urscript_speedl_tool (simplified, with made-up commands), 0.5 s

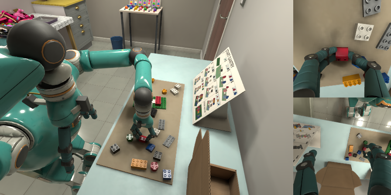R -157 336 223, 0 100 0, 3 0 100, 126, tips 0 -75 146, 12 74 147, -12 74 147. L -5 624 419, 1 100 -7, 90 -4 -44, 26, tips 0 22 145, 12 -20 147, -12 -22 147. Base. Camera 1454, 1 67 74, 100 -2 0

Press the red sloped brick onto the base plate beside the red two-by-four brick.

right: speedl(in_tool([0.000, 0.000, 0.000, 0.00, 0.00, 0.00]), a=5)
right: rq_move(0)
right: set_thumb([0.000, 0.000, 0.000])
right: set_index([0.000, 0.000, 0.000])
right: set_middle([0.000, 0.000, 0.000])
left: speedl(in_tool([0.021, 0.000, -0.047, 0.01, 0.02, 0.12]), a=5)
left: rq_move(238)
left: set_thumb([0.000, -0.015, -0.008])
left: set_index([0.000, 0.011, -0.004])
left: set_middle([0.000, 0.017, -0.007])
set_base([0.000, 0.000, 0.000])
